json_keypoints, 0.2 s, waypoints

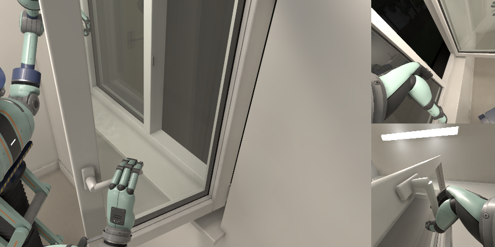R 602 -287 1473, 17 98 9, -2 -9 100, 35, tips 15 22 124, 21 72 125, 4 72 125, -12 73 121. L 276 286 1580, 0 0 -100, -100 0 0, 96, tips 15 12 123, 21 -106 124, 4 -106 125, -13 -107 122. Camera 716 -821 2034, 2 80 -60, 100 4 8
{"right": {"points": [582.0, -404.9, 1461.6, 602.6, -284.6, 1445.3, 601.4, -289.5, 1499.9], "thumb": [15.0, 22.1, 123.9], "index": [20.8, 72.0, 125.2], "middle": [3.9, 71.9, 125.1], "ring": [-12.4, 73.1, 121.2]}, "left": {"points": [276.3, 285.8, 1699.9, 218.4, 286.0, 1579.9, 334.4, 286.3, 1580.0], "thumb": [15.0, 12.0, 123.1], "index": [21.1, -105.6, 124.2], "middle": [4.0, -106.2, 125.3], "ring": [-12.6, -106.9, 121.5]}}

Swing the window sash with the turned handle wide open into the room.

{"right": {"points": [581.8, -407.5, 1460.8, 602.5, -287.2, 1444.2, 601.3, -292.1, 1499.2], "thumb": [14.9, 21.5, 124.1], "index": [20.8, 72.7, 125.2], "middle": [4.0, 72.0, 125.1], "ring": [-12.5, 73.3, 121.1]}, "left": {"points": [276.3, 286.1, 1699.9, 218.4, 286.2, 1579.9, 334.4, 286.5, 1580.0]}}
